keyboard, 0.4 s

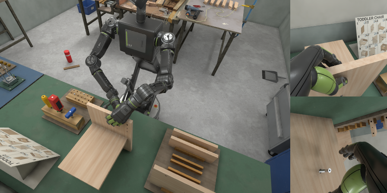R -122 830 487, -11 -39 -92, 79 52 -32, 96, tips 15 -12 123, 21 106 124, 4 106 125, -13 107 122, -28 104 102. L -137 690 434, -58 79 22, 43 7 90, 11, tips 18 -33 124, 22 -59 125, 6 -59 125, -13 -59 121, -27 -58 110. Base. Camera 1778, 4 77 64, 100 -6 0

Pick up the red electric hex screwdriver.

R> a6 r17 w6 i1 e1 l1 x15 thumb -1 17 2 index 0 -16 2 middle 0 -12 0 ring 0 -12 0 little 0 -9 5 L> x10
